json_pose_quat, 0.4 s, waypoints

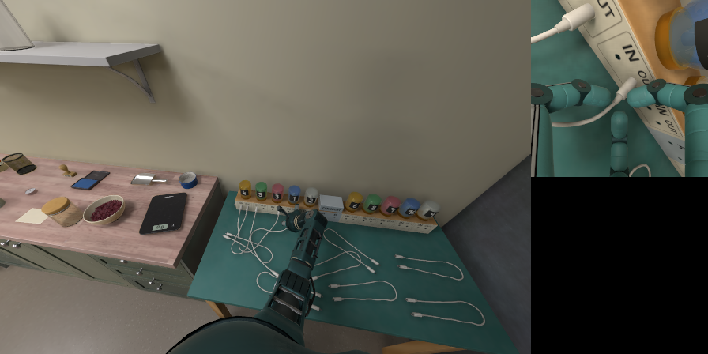R 534 -371 44, 60 -38 -71, -17 -92 35, 21, tips 0 -19 136, 15 9 136, -16 10 136. Base. Head -23 43. Camera 106 -32 801, 68 -28 -68, -39 -92 0
{"arm": {"position": [0.534, -0.371, 0.044], "rotation": [0.198, 0.924, -0.020, 0.328], "gripper": 0.021, "thumb": [0.000, -0.019, 0.136], "index": [0.015, 0.009, 0.136], "middle": [-0.016, 0.010, 0.136]}, "base": [0.000, 0.000, 0.000], "head": [-0.398, 0.748]}

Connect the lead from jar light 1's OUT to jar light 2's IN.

{"arm": {"position": [0.511, -0.356, 0.072], "rotation": [0.207, 0.919, 0.022, 0.334], "gripper": 0.022, "thumb": [0.000, -0.020, 0.137], "index": [0.016, 0.010, 0.136]}}
